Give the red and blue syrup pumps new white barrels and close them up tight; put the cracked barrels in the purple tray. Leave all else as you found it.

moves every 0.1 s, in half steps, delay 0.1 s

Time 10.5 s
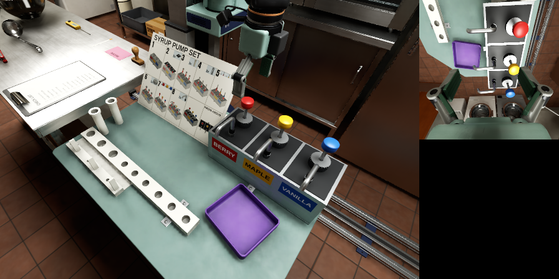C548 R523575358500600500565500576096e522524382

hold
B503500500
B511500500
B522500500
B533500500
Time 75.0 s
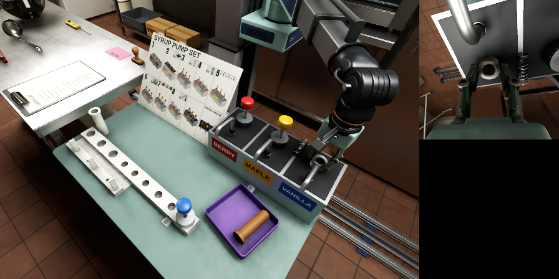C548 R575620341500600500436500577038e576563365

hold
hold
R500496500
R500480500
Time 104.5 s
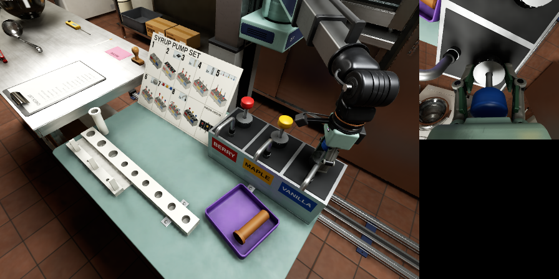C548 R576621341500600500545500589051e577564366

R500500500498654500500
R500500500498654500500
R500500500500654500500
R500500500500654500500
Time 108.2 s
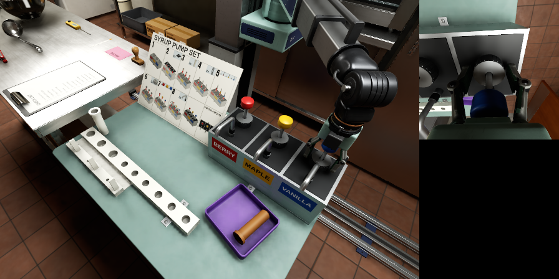C548 R576621341500600500588500453061e576564366

R500500500500346500500
R500500500500346500500
R500500500500348500500
R500500500500348502500
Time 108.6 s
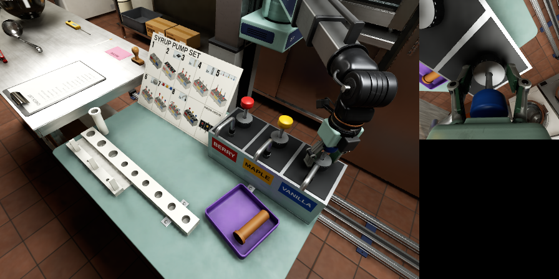C548 R576621341500600500592500539061e576564366

R500500500500346502500
R500500500500346500500
R500500500500346500500
R500500500500346500500
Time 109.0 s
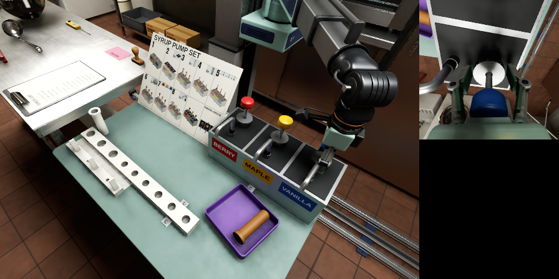C548 R576621341500600500527500596061e576564366

R500500500500346500500
R500500500500346500500
R500500500500346500500
R500500500500350500500
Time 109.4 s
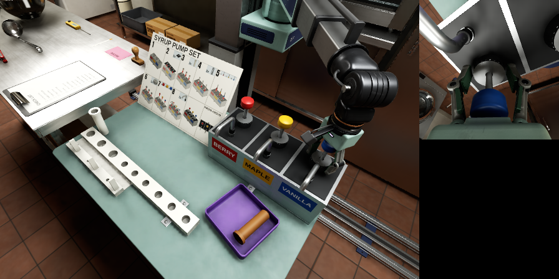C548 R576621341500600500433500575061e576564366

R500500500500372500500
R500500500500400500500
R500500500500438500500
R500500500500474500479
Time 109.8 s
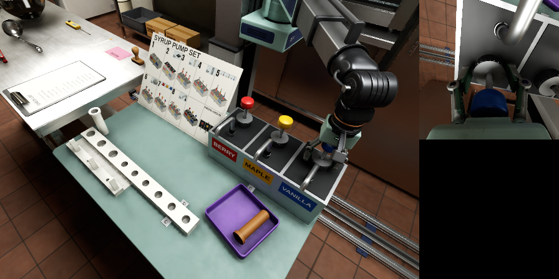C548 R576621341500600500405500531061e576564366

R500500500500516500500
R500500500500552500500
R500500500500592500500
R500500500500622500500
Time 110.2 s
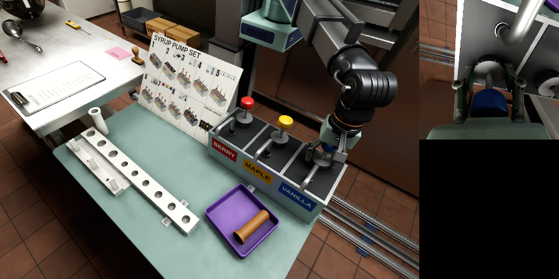C548 R576621341500600500414500550051e576564366

R500500500500642500500
R500500500500650500500
R500500500500654500500
R500500500500654500500
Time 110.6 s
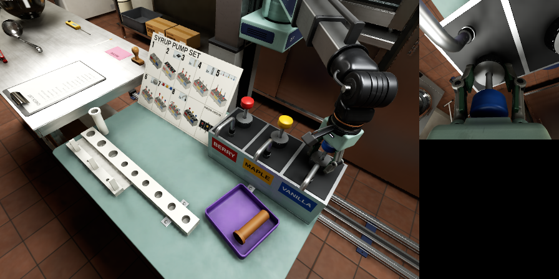C548 R576621341500600500480500598051e576564366

R500500500500654500500
R500500500500654500500
R500500500500654500500
R500500500500654500500
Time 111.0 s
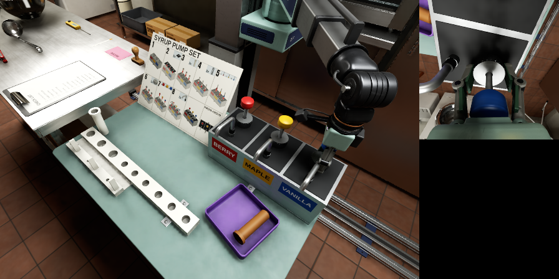C548 R576621341500600500564500577051e576564366

R500500500500654500500
R500500500500654500500
R500500500500654500500
R500500500500654500500
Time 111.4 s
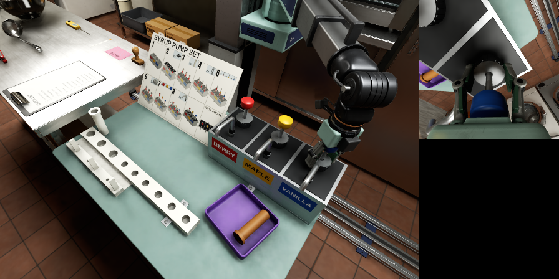C548 R576622341500600500600500499051e576564366

R500500500500654500500
R500500500500654500500
R500500500500654500500
R500500500500654500500
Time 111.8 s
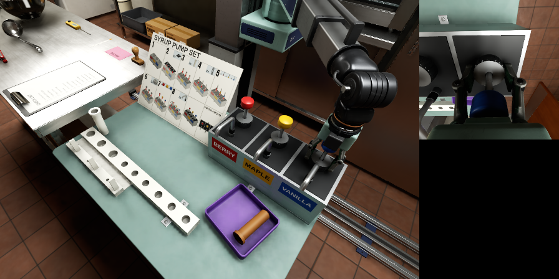C548 R576622341500600500553500415051e576564366

R500500500500654500500
R500500500500654500500
R500500500500654500500
R500500500500654500500
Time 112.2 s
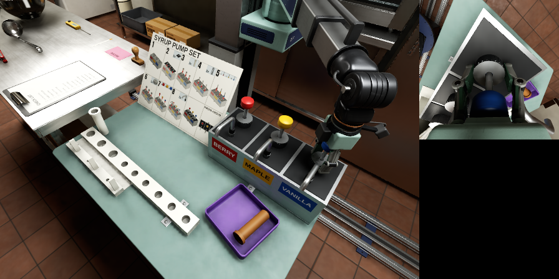C548 R576622341500600500478500403051e576565366

R500500500500654500500
R500500500500650500500
R500500500500628500500
R500500500500600500500
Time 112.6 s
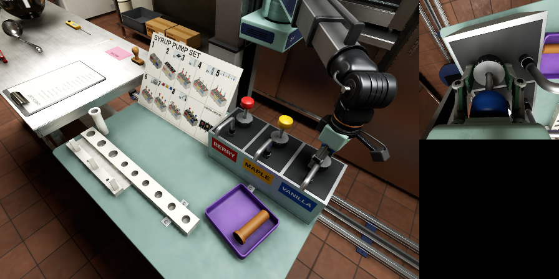C548 R576622341500600500412500453051e576565366

R500500500500562500500
hold
hold
hold
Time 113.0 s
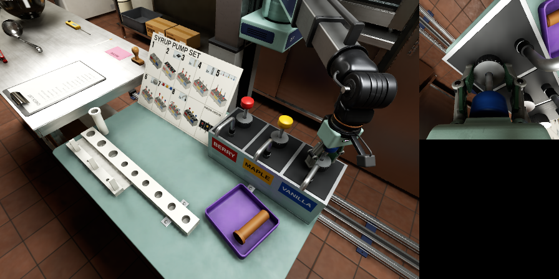C548 R576622341500600500402500478051e576565366

hold
R500500500500476500510
R500500500500448500500
R500500500500406500500
R500500500500376500500
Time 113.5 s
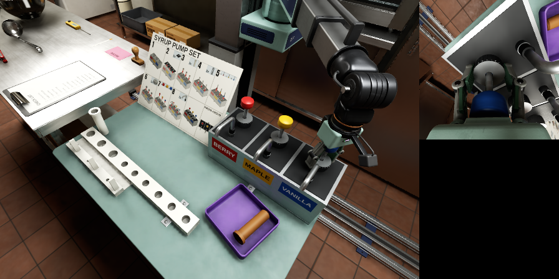C548 R576622341500600500411500455051e576565366

R500500500500356500500
R500500500500350500500
R500500500500348500500
R500500500500348500500
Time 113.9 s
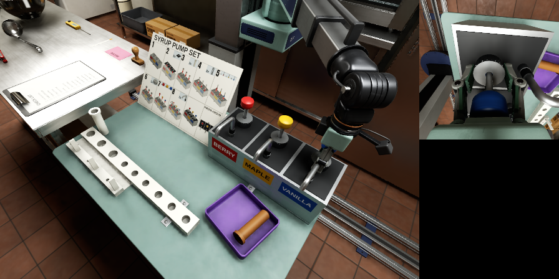C548 R576622341500600500464500407061e576565366

R500500500500346500500
R500500500500346500500
R500500500500346500500
R500500500500348500500
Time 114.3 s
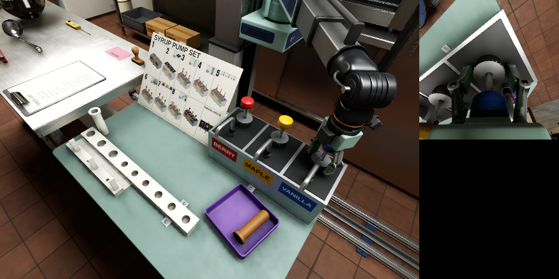C548 R576622341500600500559500419061e576565366

R500500500500348500500
R500500500500348500500
R500500500500346500500
R500500500500346500500
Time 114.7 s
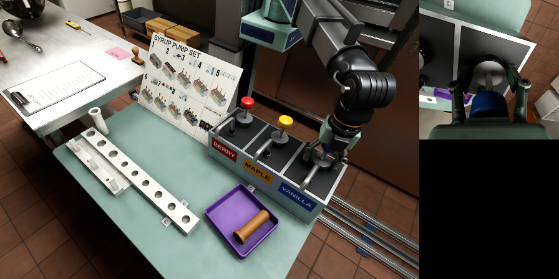C548 R576622341500600500599500483061e576565366

R500500500500346500500
R500500500500352500500
R500500500500372500500
R500500500500400502500
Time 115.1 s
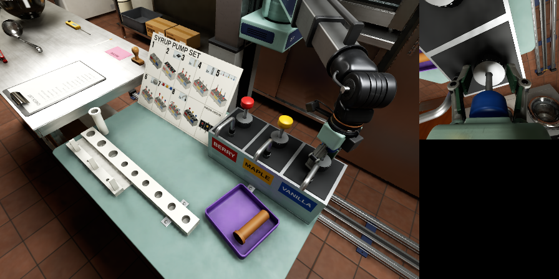C548 R576622341500600500576500565061e576565366

R500500500500438502500
R500500500500474500483
R500500500500516500500
R500500500500552500500
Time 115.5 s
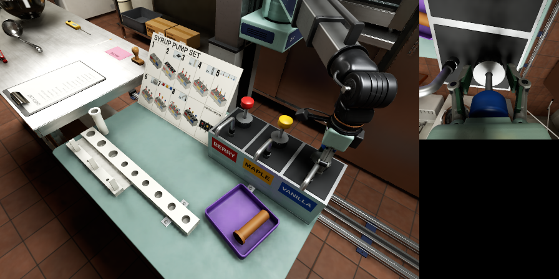C548 R576622341500600500549500587061e576565366

R500500500500592500500
R500502500500622500500
R500502500500642500500
R500502500500648500500
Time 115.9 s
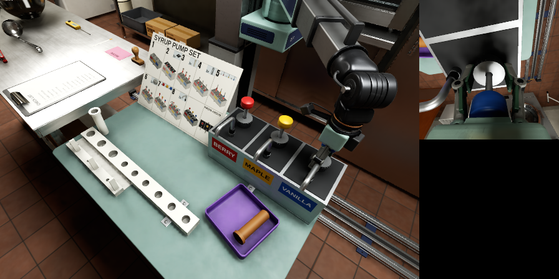C548 R576622341500600500591500541051e576565366

R500500500500634500500
R500500500500614500500
R500500500500598500500
R500500500500592500500
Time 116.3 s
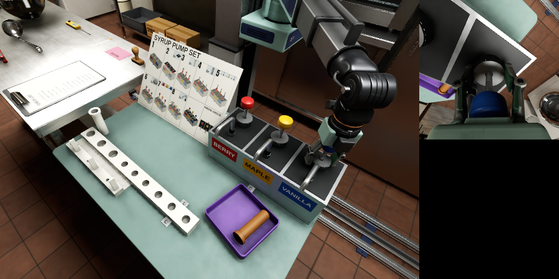C548 R576622341500600500597500477051e576565366

R500500500500590500500
R500500500500590500500
R500500500500590500500
R500500500500590500500
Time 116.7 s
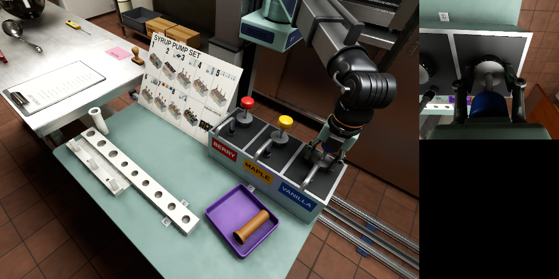C548 R576622341500600500573500432051e576565366

R500500500500590500500
R500500500500590500500
R500500500500590500500
R500500500500590500500
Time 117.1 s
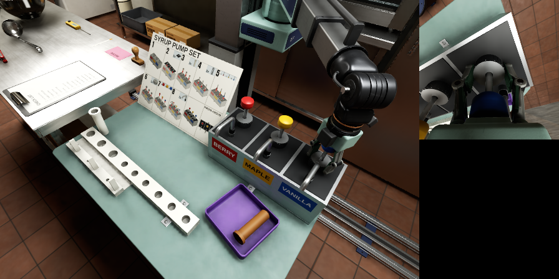C548 R576622341500600500529500404051e576565366

R500500500500590500500
R500500500500590500500
R500498500500590500500
R500498500500592500500
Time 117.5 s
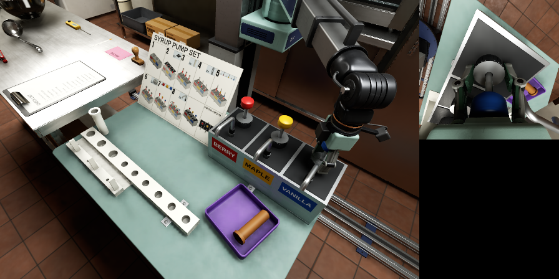C548 R576622341500600500472500404052e576565366

R500500500500486500500
hold
hold
hold
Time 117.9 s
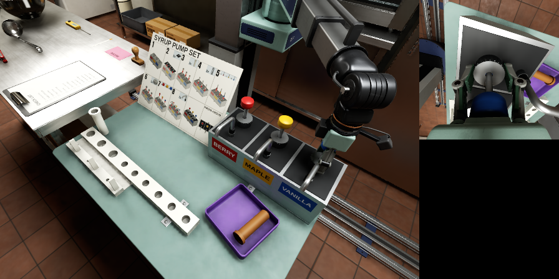C548 R576622341500600500473500404051e576565365

hold
R500500500500512500500
R500500500500528500500
R500500500500540500500
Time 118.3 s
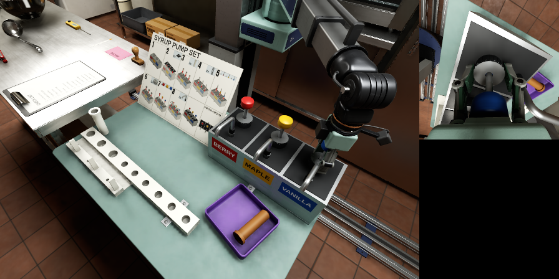C548 R576622341500600500475500403051e576565366

R500500500500544500500
R500500500500542500500
R500500500500536500500
R500500500500526500500
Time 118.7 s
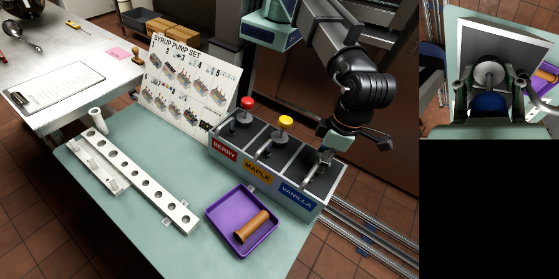C548 R576622341500600500454500411051e576565366

hold
hold
hold
hold
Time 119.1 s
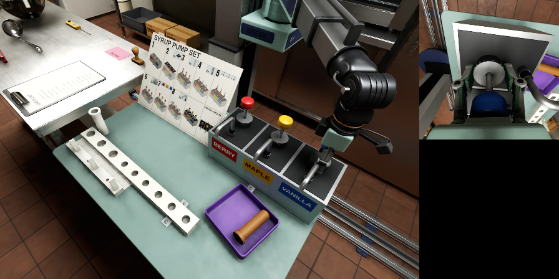C548 R576622340500600500447500415051e576565365

R500500500500504500511
hold
hold
hold
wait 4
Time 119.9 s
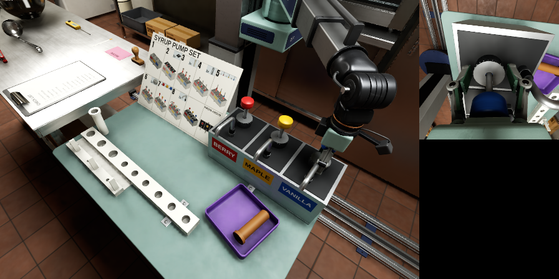C548 R576622340500600500446500416062e576565365

R500490500
R500472502
R500440502
R500406500
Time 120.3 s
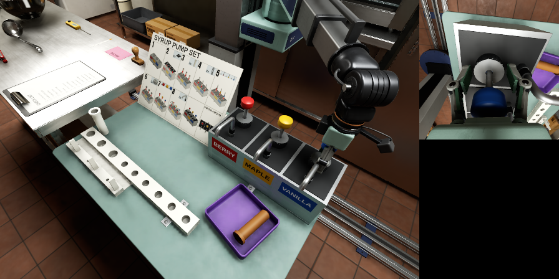C548 R576618341500600500446500416062e576561366

R500388500
R500386500
R492408508500506500500
R479434520500516500500
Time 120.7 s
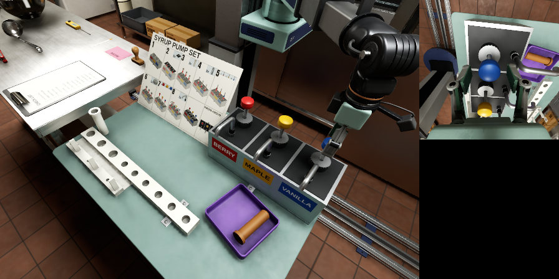C548 R575598341500600500445500417062e576546366

R450460543500534500504
R421474569500554500500
R396482590500570500500
R382484603500580500500
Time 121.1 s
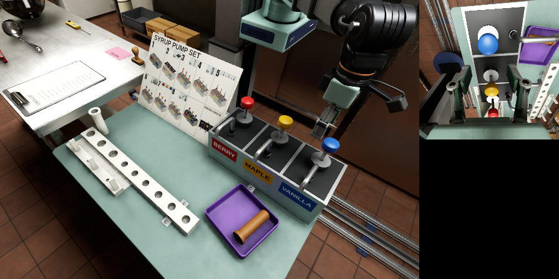C548 R562593352500600500422500438066e566541375

R377486608500582500500
R376486610502584500500
R377486608501582502500
R382488603501580502500
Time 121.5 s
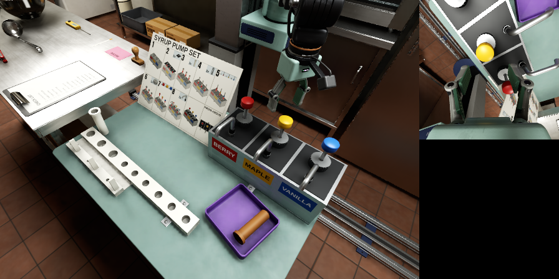C548 R540591370500600500402500482066e549539392

R400494587500568502500
R427504564500552500500
R456508539500532500500
hold
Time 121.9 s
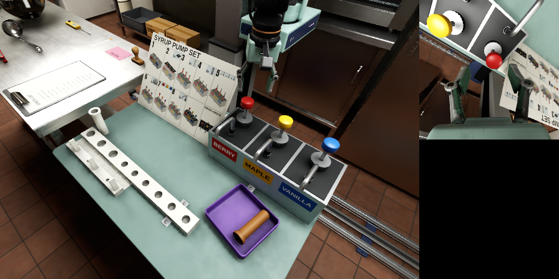C548 R529591380500600499400500510066e537539404

R492502506
hold
hold
hold
R500520500502500500497
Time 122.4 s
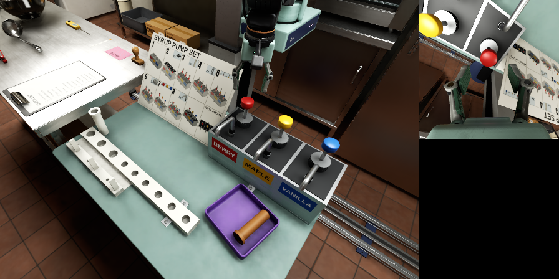C548 R528591381500600500401500512066e536539404

R500546498
R500584498
R500610498500498500500
R500622500
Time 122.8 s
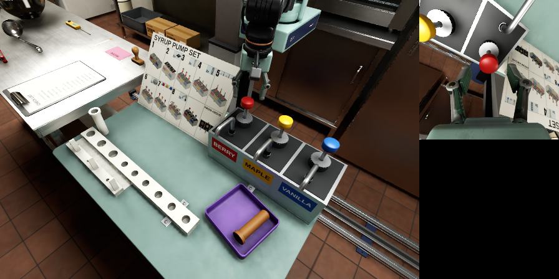C548 R528606381500600501401500512063e537549404

R500618500
R500592500
R500566500
R500536500
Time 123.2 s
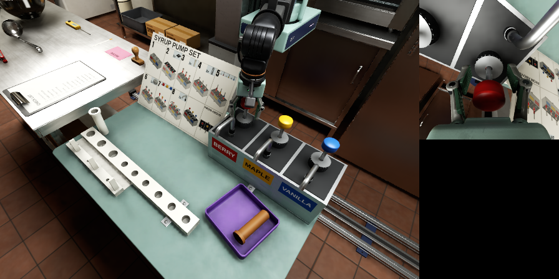C548 R528620381500600501401500511063e537563404

hold
hold
hold
R500498500500500500477
hold
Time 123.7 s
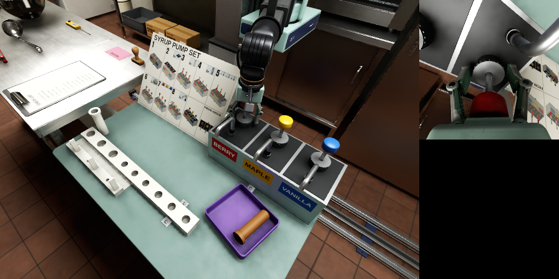C548 R528622381500600500401500511063e537565404

hold
hold
hold
hold
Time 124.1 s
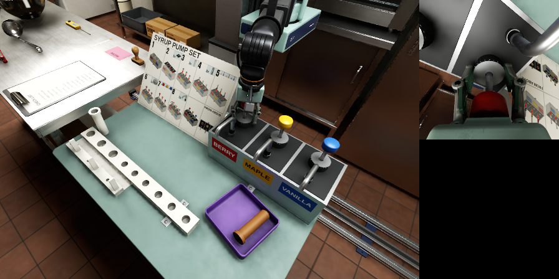C548 R528622381500600500401500511051e537565404

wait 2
R500500500500476500500
R500500500500448500500
R500500502500408500500
R500500502500376500500
R500500502500358500500
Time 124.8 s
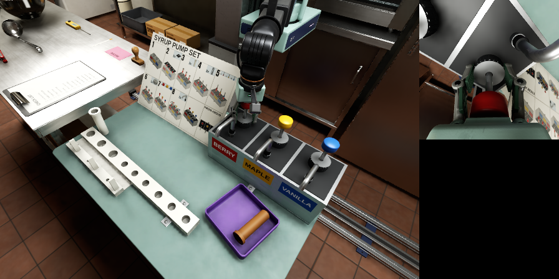C548 R528622381500600500402500479051e537565404

R500500500500350500500
R500500500500350500500
R500500500500348500500
R500500500500348500500
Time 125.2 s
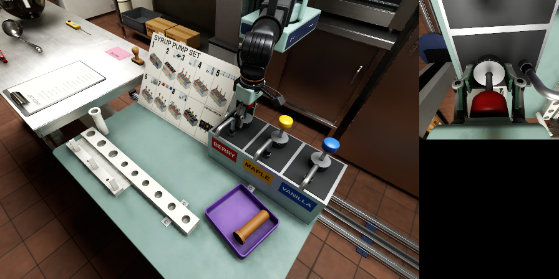C548 R528622381500600500462500407051e537564404

R500500500500348500500
R500500500500348500500
R500500500500348500500
R500500500502348500500
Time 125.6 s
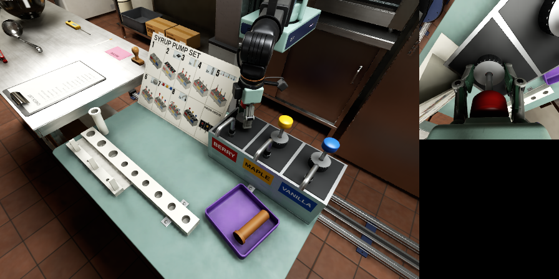C548 R528622381500600500537500407051e537564405

R500500500502354500500
R500500500500374500500
R500500500500400500500
R500500500500438500500
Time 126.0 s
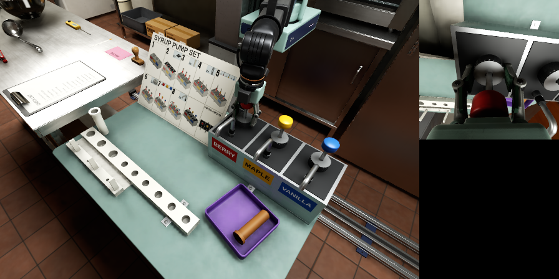C548 R528622381500600500593500463051e537564405

hold
hold
hold
hold
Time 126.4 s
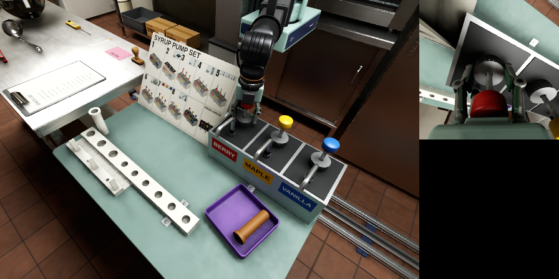C548 R528622381500600500598500482051e537564405

R500500498500524500510
R500500498500552500500
R500500498500592500500
R500500500500622500500
